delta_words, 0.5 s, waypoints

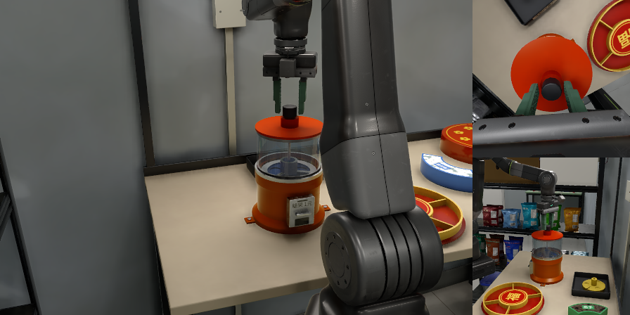R 110 293 990, 0 100 0, 97 0 -25, 41. Camera 1364, -1 38 92, 100 3 0

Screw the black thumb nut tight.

R right 1 ccw 17 close 40
